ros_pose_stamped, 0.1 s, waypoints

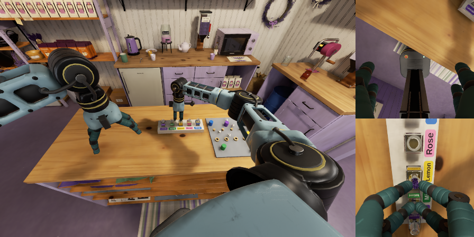R 539 -315 100, -3 6 -100, -86 51 5, 7, tips 19 -10 131, 19 13 131, -19 7 132, -19 -7 132. L 409 8 313, 0 0 -100, 0 -100 0, 112, tips 19 66 131, 19 -66 131, -19 -66 131, -19 66 131. Head -33 47. Camera 112 -37 637, 57 -37 -73, -54 -84 0
right_pose: {position: {x: 0.5394, y: -0.3149, z: 0.0997}, orientation: {x: -0.494, y: 0.869, z: 0.032, w: 0.004}}
right_gripper: {position: 0.0067}
right_thumb: {thumb_x: 0.0186, thumb_y: -0.0102, thumb_z: 0.1311}
right_index: {index_x: 0.0186, index_y: 0.0127, index_z: 0.1308}
right_middle: {middle_x: -0.0186, middle_y: 0.0069, middle_z: 0.1316}
right_ring: {ring_x: -0.0186, ring_y: -0.0071, ring_z: 0.1316}
left_pose: {position: {x: 0.4089, y: 0.0080, z: 0.3129}, orientation: {x: -1.000, y: 0.000, z: -0.001, w: 0.000}}
left_gripper: {position: 0.1117}
left_thumb: {thumb_x: 0.0186, thumb_y: 0.0661, thumb_z: 0.1310}
left_index: {index_x: 0.0186, index_y: -0.0661, index_z: 0.1310}
left_middle: {middle_x: -0.0186, middle_y: -0.0661, middle_z: 0.1310}
left_ring: {ring_x: -0.0186, ring_y: 0.0661, ring_z: 0.1310}
head: {pan: -0.575, tilt: 0.821}

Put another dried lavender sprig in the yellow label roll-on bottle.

right_pose: {position: {x: 0.5397, y: -0.3156, z: 0.1002}, orientation: {x: -0.490, y: 0.871, z: 0.033, w: 0.001}}
right_gripper: {position: 0.0117}
right_thumb: {thumb_x: 0.0186, thumb_y: -0.0125, thumb_z: 0.1310}
right_index: {index_x: 0.0186, index_y: 0.0146, index_z: 0.1308}
right_middle: {middle_x: -0.0186, middle_y: 0.0139, middle_z: 0.1316}
right_ring: {ring_x: -0.0186, ring_y: -0.0132, ring_z: 0.1315}
left_pose: {position: {x: 0.4091, y: 0.0078, z: 0.3128}, orientation: {x: -1.000, y: -0.004, z: -0.001, w: 0.001}}
head: {pan: -0.562, tilt: 0.823}
